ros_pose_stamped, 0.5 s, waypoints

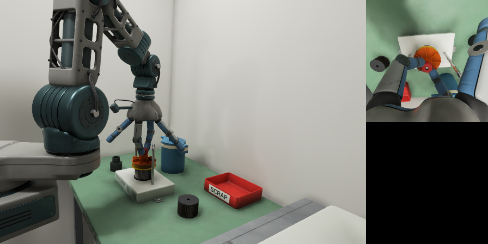R 448 -37 136, 0 0 -100, 90 44 0, 21, tips 0 -20 158, 124 0 138, 0 20 158, -124 0 138. Base. Camera -60 -621 375, 75 63 -19, 65 -76 5
pose: {position: {x: 0.4484, y: -0.0368, z: 0.1363}, orientation: {x: -0.530, y: -0.848, z: 0.000, w: 0.001}}
gripper: {position: 0.0210}
thumb: {thumb_x: 0.0000, thumb_y: -0.0199, thumb_z: 0.1580}
index: {index_x: 0.1245, index_y: 0.0000, index_z: 0.1376}
middle: {middle_x: 0.0000, middle_y: 0.0201, middle_z: 0.1579}
ring: {ring_x: -0.1243, ring_y: 0.0000, ring_z: 0.1377}
base: {forward: 0.0000, left: 0.0000, turn_left: 0.000}

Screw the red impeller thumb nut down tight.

pose: {position: {x: 0.4484, y: -0.0370, z: 0.1362}, orientation: {x: -0.904, y: -0.427, z: 0.001, w: 0.000}}
gripper: {position: 0.0035}
thumb: {thumb_x: 0.0000, thumb_y: -0.0089, thumb_z: 0.1520}
index: {index_x: 0.1116, index_y: 0.0000, index_z: 0.1477}
middle: {middle_x: 0.0000, middle_y: 0.0022, middle_z: 0.1479}
ring: {ring_x: -0.1114, ring_y: 0.0000, ring_z: 0.1478}
base: {forward: 0.0001, left: 0.0000, turn_left: 0.000}
